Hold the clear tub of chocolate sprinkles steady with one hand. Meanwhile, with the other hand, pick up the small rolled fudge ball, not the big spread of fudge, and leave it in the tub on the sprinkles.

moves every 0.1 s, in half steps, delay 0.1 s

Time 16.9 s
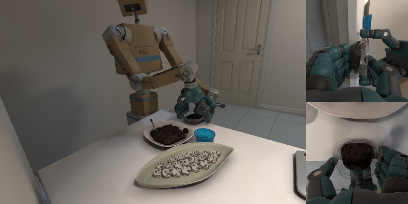C519 R550592446514598514432499573128t500422681i543576684m514576684r486576684l457576684e475545483 L558598456440520423488402484042t500537681i543469684m514469684r486469684l457469684e553545565

Lt500494500i500505500m500505500r500505500l500505500
Lt500494500i500505500m500505500r500505500l500505500
Rt500506501l500496500 Lt500494500i500505500m500505500r500505500l500505500
Rt500505501 Lt500494500i500505500m500505500r500505500l500505500
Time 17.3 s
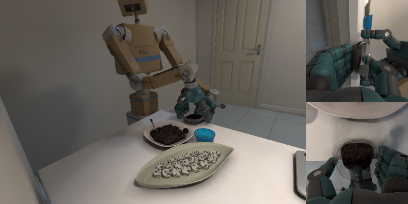C519 R550592446514598514432499573128t500422681i543576684m514576684r486576684l457576684e475545483 L558599456440521423488402484030t500531681i543475684m514475684r486475684l457475684e553545564

Ri500496500 Lt500495500i500505500m500505500r500505500l500505500
Rm500496500r500496500l500497500 Lt500495500i500505500m500505500r500505500l500505500
Rt500505501i500497500m500497500 Lt500495500i500505500m500505500r500505500l500505500
Rt500504501r500497500 Lt500495500i500505500m500505500r500505500l500505500
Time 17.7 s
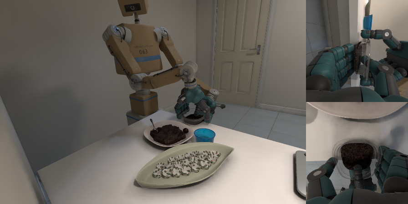C519 R550592446514598515432499573128t500422681i543575684m514575684r486576684l457575684e475545483 L558599456440521423488402484019t500525681i543481684m514481684r486481684l457481684e553545564

Rt500503501i500498501r500498501l500498501 Lt500495500i500505500m500505500r500505500l500505500
Rt500502501m500498501 Lt500495500i500505500m500505500r500505500l500505500
Rt500501501 Lt500495500i500505500m500505500r500505500l500505500
Rt500503501 Lt500495500i500505500m500505500r500505500l500505500
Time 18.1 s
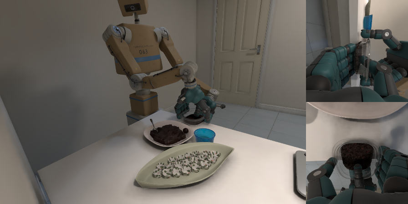C519 R551592446514598514432499573130t500421681i543576684m514576684r486576684l457576684e475545483 L558599456440521423488402483008t500520680i543487684m514487684r486487684l457487684e553545564

Rt500507501i500497500m500496500r500496500l500496500 Lt500495500i500501500m500501500r500500499l500506500
Rt500512502i500495501m500495501r500495501l500495501 Lt500494500m500499500r500499500l500506500
Rt500514503i500494501m500494501r500494501l500494501 Ll500501499
Rt500512502 Lt500494499
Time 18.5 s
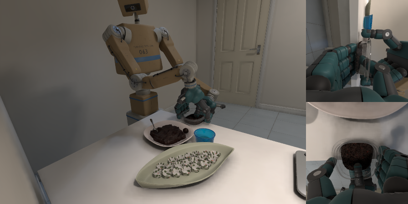C519 R550592446515598514432500573130t500420680i543576684m514576684r486576683l457576684e474545483 L558599456440521423488402483002t500517681i543489684m514489684r486489684l457489684e553545564

Rt500510502i500495501m500495501r500495501l500495501 Lt500493499
Rt500507502l500496501 Lt500498499i500502499m500502499r500502499
Ri500496501r500496501 Lt500494497i500505498m500505498r500505498l500504498
Rt500505501 L496492505t500490495i500507498m500507498r500507498l500507498
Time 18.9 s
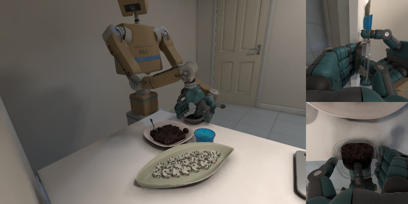C519 R550592446515598514432499573128t500422681i543576684m514576684r486576684l457576684e474545483 L558599456440521423488402483000t500513681i543488684m514488684r486488684l457488684e553545564

Rt500505501m500496501l500497501 L494488506t500487494i500507498m500507498r500507498l500507498
Rt500506501 Li500507498m500507498r500507498l500507498
Rl500496501
Rt500509502m500495501r500495501
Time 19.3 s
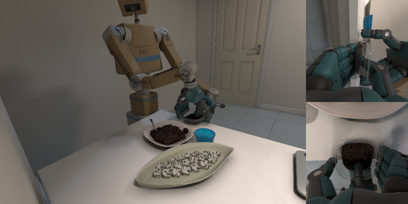C519 R550592446515598514431500573129t500421681i543576684m514576684r486576684l457576684e474546483 L558599456440521423487402483000t500512680i543489684m514489684r486489684l457489684e552546566

Rt500510502i500494501m500494501r500494501l500495501
Rt500512502
Rr500493501l500494501
Rt500513502m500493501
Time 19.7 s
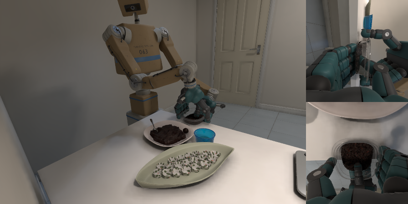C519 R550592446515598514431500573132t500420680i543577684m514577684r486577684l457577684e474546484 L558599456440521423487402483000t500512680i543490684m514490684r486490684l457490684e552546566

hold
Rt500511502
Rt500509502i500494501m500494501r500494501
Rt500508502i500495501m500495501r500495501l500495501
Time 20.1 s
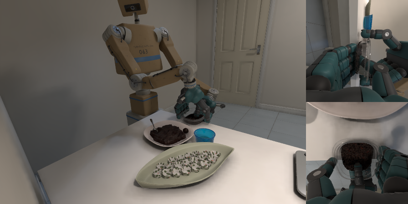C519 R550592446515598514431500573130t500421680i543577684m514577684r486577684l457577684e474546484 L558599456440521423487402483000t500512680i543490684m514490684r486490684l457490684e552546566

Rt500507502
Rt500507502l500496501
hold
Rt500510502r500494501l500495501
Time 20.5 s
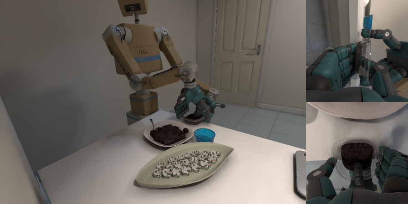C519 R550592446515598514431500573132t500420680i543577683m514577683r486577683l457577683e474546484 L558599456440521423487402483000t500512680i543490684m514490684r486490684l457490684e552546566

Rt500512502i500494501m500494501l500494501
Rt500514503i500493501m500493501r500493501
hold
hold
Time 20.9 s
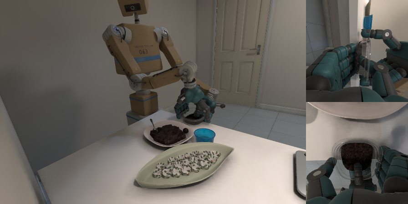C519 R550592446515598514431500573132t500420680i543577683m514577683r486577683l457577683e474546484 L558599456440521423487402483000t500512680i543490684m514490684r486490684l457490684e552546566

Rt500512502
Rt500511502i500494501
Rt500510502
Rm500494501r500494501l500495501
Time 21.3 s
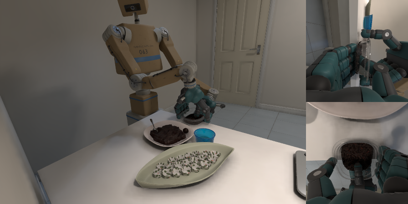C519 R550592446515598514431500573130t500421681i543577683m514577683r486577683l457577683e474546484 L558599456440521423488402483000t500512680i543490684m514490684r486490684l457490684e552546566

Rt500509502r500495501
Ri500495501
Rt500506502i500496501m500496501r500497501l500497501
Rt500502500i500499500m500499500r500499500l500499500
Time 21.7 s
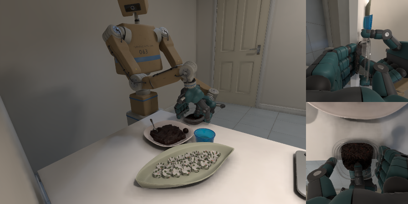C519 R550592446515598514431500573131t500420681i543577683m514577683r486577683l457577683e474546484 L558599456440521423488402483000t500512680i543490684m514490684r486490684l457490684e552546566

Rt500499500i500501500m500501500r500501500l500501500
Ri500501500m500501500r500501500l500501500
Rt500499500i500501500m500501500r500501500l500501500
R498500501t500499501i500501501m500501501r500501501l500501501
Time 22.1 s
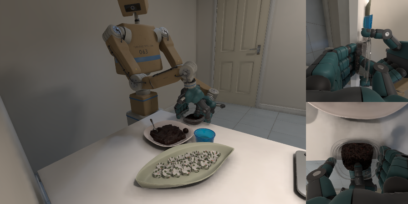C519 R550592446515598514431500573136t500418680i543580683m514580683r486580683l457580683e474546484 L558599456440521423487402483000t500512680i543490684m514490684r486490684l457490684e552546566

Rt500495501i500505501m500505501r500505501l500505501
Rt500488501i500509501m500506502r500506502l500509501
Rt500487499i500505501m500511500r500511500l500505501 L495490503498500501500
Rt500490499i500506500m500509500r500507500l500506500
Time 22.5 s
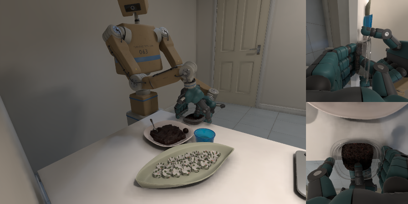C519 R550592446515598514431500573149t500411680i543586683m514586683r486586683l457586683e474546484 L558599456440521423487402483000t500512680i543489684m514489684r486489684l457489684e552546566

Rt500495499i500503500m500506500r500503500
Rt500499500m500505500
Rt500502501m500503500
Rt500504502m500500501 L498496504
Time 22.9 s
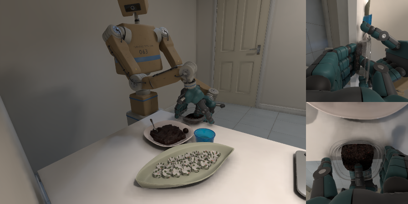C519 R550593446515598514432500573156t500401679i543593683m514593683r486593683l457593683e474546484 L558598456440521423487402483000t500512680i543490684m514490684r486490684l457489684e552546566

Rt500506503i500497501m500498501r500497501l500497501
Rt500508504i500496502m500496502r500496502l500496502
Rt500508504i500495502m500495502r500495502l500495502
Rt500507503 L498496504
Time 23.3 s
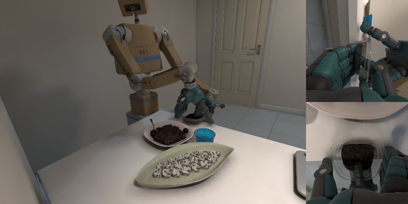C519 R550593446515598514432500573156t500404681i543593684m514593683r486593684l457593684e474546483 L558599456440521423487402483000t500512680i543490684m514490684r486490684l457490684e552546566

Rt500508503
hold
Ri500496501m500496501
hold
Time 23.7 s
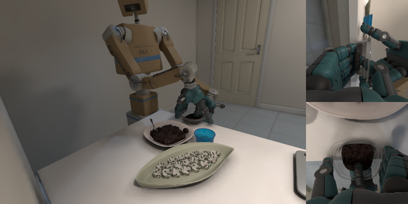C519 R550593446515598514432500573156t500405681i543592684m514592684r486592684l457592684e474546483 L558599456440521423487402483000t500512680i543490684m514490684r486490684l457490684e552546565

Rt500505502
Rm500497501l500497501
Rt500504502l500498501
Rt500504502i500497501m500498501r500498501
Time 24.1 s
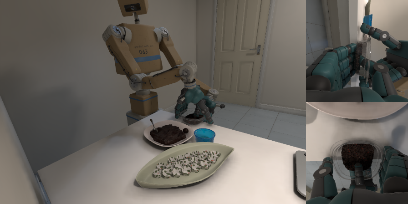C519 R550593446515598514432500573156t500406681i543591684m514592684r486591684l457591684e474546483 L558599456440521423487402483000t500512680i543490684m514490684r486490684l457490684e552546565

Rt500503502
Ri500498501
Rt500505502i500497501m500497501
Rt500506503l500497501 L498494504
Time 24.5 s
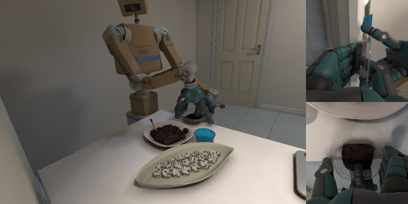C519 R550592446515598514432500573156t500404681i543592684m514592684r486592684l457592684e474546483 L558599456440521423487402483000t500512680i543490684m514490684r486490684l457490684e552546565

Rt500507503r500497501
hold
hold
Rt500505502
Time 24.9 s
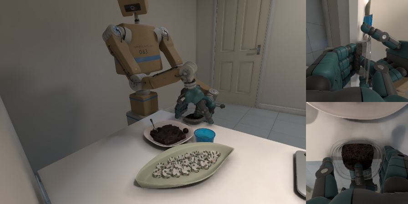C519 R550592446515598514432500573156t500405681i543592684m514592684r486592684l457592684e474546483 L558599456440521423488402483000t500512680i543490684m514490684r486490684l457490684e552546565

hold
hold
hold
hold
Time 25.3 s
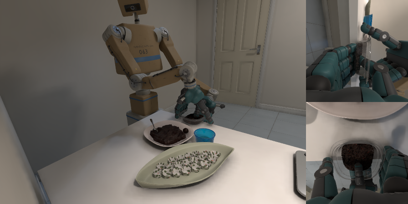C519 R550593446515598514432500573156t500405681i543591684m514592684r486591684l457591684e474546483 L558599456440521423487402483000t500512680i543490684m514490684r486490684l457490684e552546565

hold
hold
hold
hold
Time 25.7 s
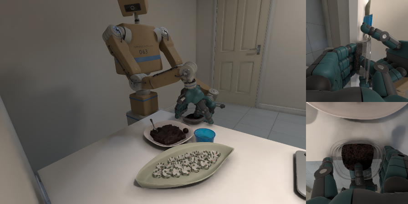C519 R550593446515598514432500573156t500405681i543591684m514591684r486591684l457591684e474546483 L558599456440521423487402483000t500512680i543490684m514490684r486490684l457490684e552546565

Rt500504502l500498501
hold
hold
hold
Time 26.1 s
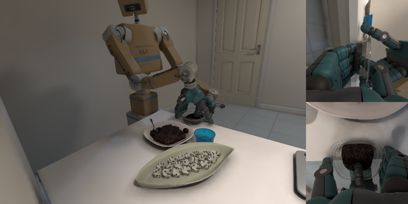C519 R550593446515598514432500573156t500404681i543591684m514591684r486591684l457591684e474546483 L558599456440521423487402483000t500512680i543490684m514490684r486490684l457490684e552546565

hold
hold
hold
hold
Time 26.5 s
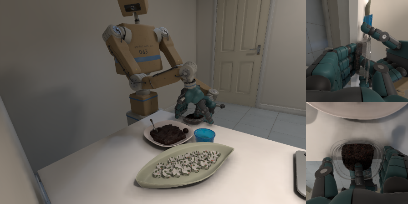C519 R550592446515598514432500573156t500404681i543591684m514591684r486591684l457591684e474546483 L558599456440521423487402483000t500512680i543490684m514490684r486490684l457490684e552546565

hold
hold
hold
hold
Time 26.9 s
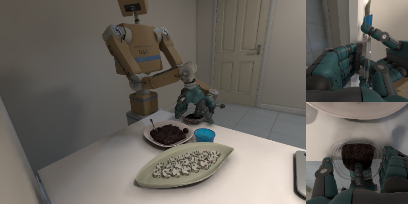C519 R550592446515598514432500573156t500404681i543591684m514591684r486591684l457591684e474546483 L558599456440521423487402483000t500512680i543490684m514490684r486490684l457490684e552546565

hold
hold
hold
hold
hold
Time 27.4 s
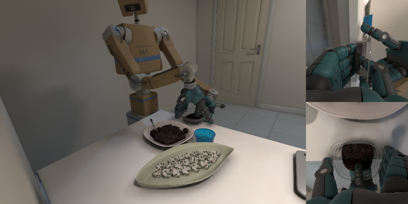C519 R550592446515598514432500573156t500404681i543591684m514591684r486591684l457591684e474546483 L558599456440521423487402483000t500512680i543490684m514490684r486490684l457490684e552546565

hold
hold
hold
hold
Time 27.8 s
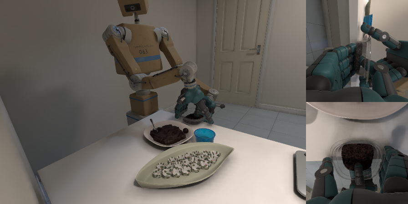C519 R550592446515598514432500573156t500404681i543591684m514591684r486591684l457591684e474546483 L558599456440521423487402483000t500512680i543490684m514490684r486490684l457490684e552546565

hold
hold
hold
hold
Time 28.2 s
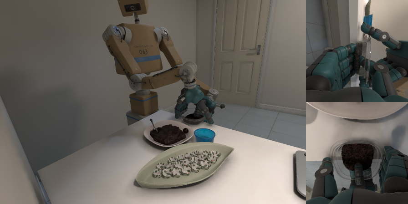C519 R550592446515598514432500573156t500404681i543591684m514591684r486591684l457591684e474546483 L558599456440521423487402483000t500512680i543490684m514490684r486490684l457490684e552546565

hold
hold
hold
hold
hold
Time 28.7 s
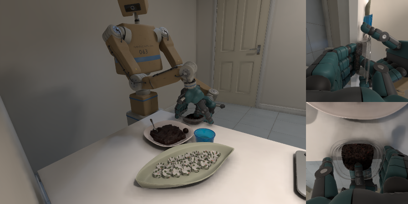C519 R550592446515598514432500573156t500404681i543591684m514591684r486591684l457591684e474546483 L558599456440521423487402483000t500512680i543490684m514490684r486490684l457490684e552546565

hold
hold
hold
hold
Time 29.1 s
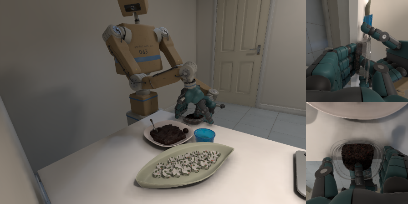C519 R550592446515598514432500573156t500404681i543591684m514591684r486591684l457591684e474546483 L558599456440521423487402483000t500512680i543490684m514490684r486490684l457490684e552546565

hold
hold
hold
hold
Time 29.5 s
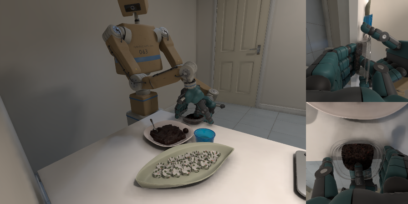C519 R550592446515598514432500573156t500404681i543591684m514591684r486591684l457591684e474546483 L558599456440521423487402483000t500512680i543490684m514490684r486490684l457490684e552546565

hold
hold
hold
hold
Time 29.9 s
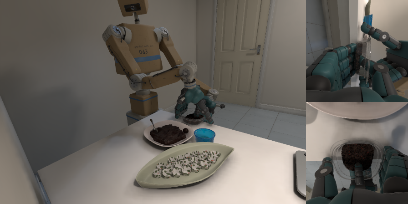C519 R550592446515598514432500573156t500404681i543591684m514591684r486591684l457591684e474546483 L558599456440521423487402483000t500512680i543490684m514490684r486490684l457490684e552546565

hold
R498478501
R497456499501500497500
R494442494502504496500t500505502i500499500m500499500
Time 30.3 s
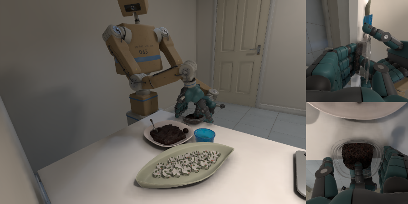C519 R550590446515598514432500573156t500406682i543590684m514590684r486590684l457590684e474546483 L558599456440521423487402483000t500512680i543490684m514490684r486490684l457490684e552546565

R491442490503506498500t500505502i500499500m500499500
R488454482503510501500t500498498i500501499m500501499r500501499l500501499
R485472474502514503500t500502497i500495499m500495499r500495499l500495499
R485486474502514503500t500506497i500491499m500491499r500491499l500491499
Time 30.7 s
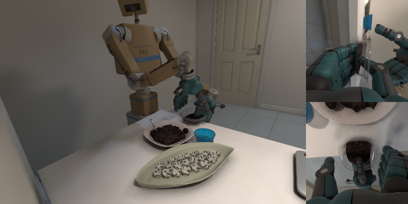C519 R548579443517597515437499577154t500409683i543589684m514589684r486589684l457589684e473543478 L558599456440521423487402483000t500512680i543490684m514490684r486490684l457490684e552546565

R485492474502512503500t500508498i500490499m500490499r500490499l500490499
R485494474502512503500t500509498i500490499m500490499r500490499l500490499
R485494474502514503500t500509499i500489500m500489500r500489500l500489500
R487494473501514504500t500510499i500488500m500488500r500488500l500488500
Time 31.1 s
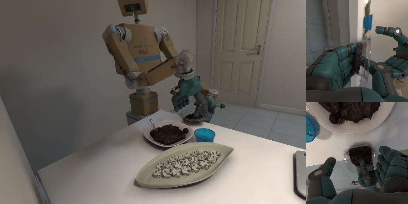C519 R545578436516598515445496583133t500418681i543577683m514577683r486577683l457577683e471541473 L558599456440521423487402483000t500512680i543490684m514490684r486490684l457490684e552546565

R488492475501512504500t500511500i500488500m500488500r500488500l500488500
R486492476502512503500t500511500i500488500m500488500r500488500l500488500
R486494476501512502500t500512500i500488500m500488500r500488500l500488500
R486494476499514503500t500512500i500488500m500488500r500488500l500488500
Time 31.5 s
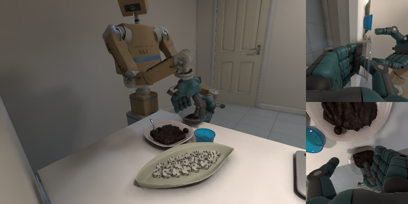C519 R542578430515598515454493588108t500429681i543563684m514563684r486563684l457563684e469538468 L558599456440521423487402483000t500512680i543490684m514490684r486490684l457490684e552546565

R486494476501514504500t500512500i500488500m500488500r500488500l500488500
R486492476501512504500t500512500i500488500m500488500r500488500l500488500
R485492474501512504500t500512500i500488500m500488500r500488500l500488500
R486494476502514503500t500512500i500488500m500488500r500488500l500488500
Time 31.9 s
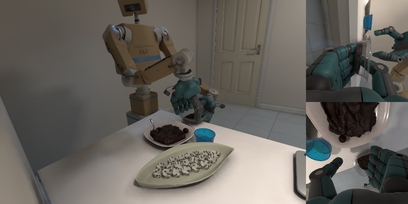C519 R539577424513598514463492593082t500441681i543549684m514549684r486549684l457549684e468536464 L558599456440521423487402483000t500512680i543490684m514490684r486490684l457490684e552546565

R486494476502514503500t500512500i500488500m500488500r500488500l500488500
R486494476499512503500t500512500i500488500m500488500r500488500l500488500
R487494480499512503500t500512500i500488500m500488500r500488500l500488500
R489496483502512503500t500512500i500488500m500488500r500488500l500488500
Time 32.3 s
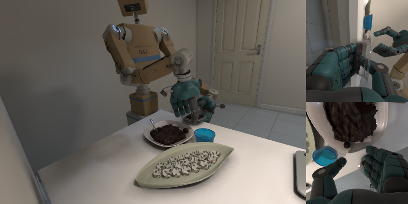C519 R536577418512598514473489596056t500453681i543535684m514535684r486535684l457535684e467533460 L558599456440521423487402483000t500512680i543490684m514490684r486490684l457490684e552546565

R491498487504510502500t500512500i500494500m500494500r500494500l500494500
R493500490504510502500t500513500i500495500m500495500r500495500l500495500
R492502491502510503500t500505500i500499500m500499500r500499500l500499500
R493500493502508503500t500505498i500496499m500496499r500496499l500496499
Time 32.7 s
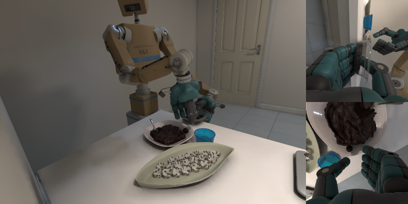C519 R535577414512598516480486597037t500464681i543526684m514526684r486526684l457526684e466531457 L558599456440521423487402483000t500512680i543490684m514490684r486490684l457490684e552546565

R494500494502508503500t500503500i500499500m500499500r500499500l500499500
R497500495503508501500t500502500
R496502498503508501500t500506499i500498500m500498500r500498500l500498500
R496502498504508502500t500502500i500499500m500499500r500499500l500499500
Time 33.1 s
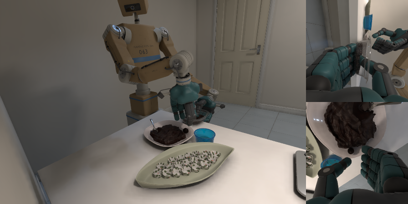C519 R533578412511598518488483598030t500469680i543524684m514524684r486524684l457524684e466529456 L558599456440521423487402483000t500512680i543490684m514490684r486490684l457490684e552546566

R496502498502506503500
R496500498501506502500t500505498i500498499m500498499r500498499l500498499
R496500498503506501500t500501500i500501500m500501500r500501500l500501500
R494500499504506502500t500504500i500499500m500499500r500499500l500499500
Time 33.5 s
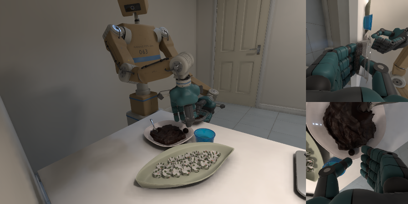C519 R533580411510598520493481598026t500471680i543523683m514523683r486523683l457523683e467528455 L558599456440521423487402483000t500512680i543490684m514490684r486490684l457490684e552546566

R496500501502506503500t500506499i500498500m500498500r500498500l500498500
R497502499501506502500
R497502499503504501500t500499501i500502500m500502500r500502500l500502500
R496500501503504501500
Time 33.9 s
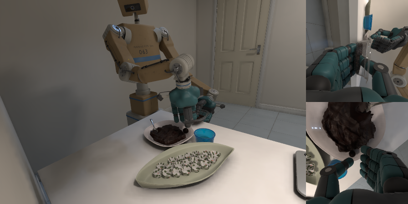C519 R532581410510597522498478598019t500476679i543521683m514521683r486521683l457521683e467526454 L558599456440521423487402483000t500512680i543490684m514490684r486490684l457490684e552546566

R498500501503506501500
R498500501503506501500
R497500499501504502500
R496500501501504502500
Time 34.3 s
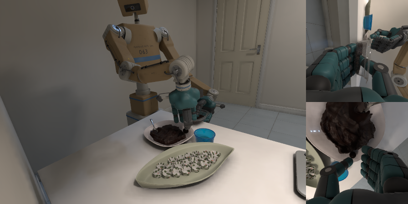C519 R532582409510597524502476597025t500474680i543524683m514524683r486524683l457524683e467525453 L558599456440521423487402483000t500512680i543490684m514490684r486490684l457490684e552546566

R497500502503504501500
R497500502503504501500
R498500501501506502500
R498500501501506502500
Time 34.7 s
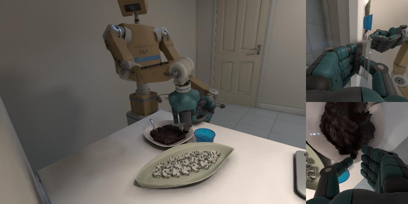C519 R531583409510596526505474596025t500473680i543524683m514524683r486524683l457524683e468524453 L558599456440521423487402483000t500512680i543490684m514490684r486490684l457490684e552546566

R497500502501504502500
hold
hold
R498496504500500500500
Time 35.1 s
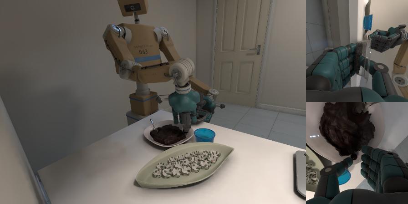C519 R531584408509596526508473596025t500473680i543524683m514524683r486524683l457524683e468524453 L558599456440521423487402483000t500512680i543490684m514490684r486490684l457490684e552546566

hold
R499494503
hold
hold
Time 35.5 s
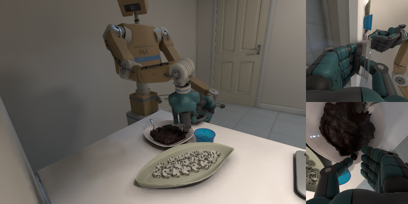C519 R531584408509596526508473596025t500473680i543524683m514524683r486524683l457524683e468523452 L558599456440521423487402483000t500512680i543490684m514490684r486490684l457490684e552546566

hold
hold
hold
hold
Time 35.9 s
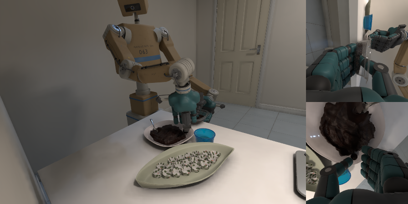C519 R531584408509596526508473596025t500473680i543524683m514524683r486524683l457524683e468523452 L558599456440521423487402483000t500512680i543490684m514490684r486490684l457490684e552546566

hold
hold
hold
hold
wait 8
